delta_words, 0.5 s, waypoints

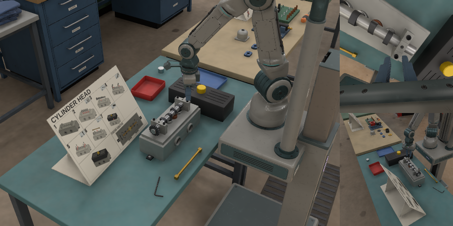R 74 973 1367, 0 100 0, -5 0 100, 22. Camera 1144, 0 61 79, 100 0 0

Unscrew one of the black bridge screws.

R left 2 down 9 tipaway 0 close 7
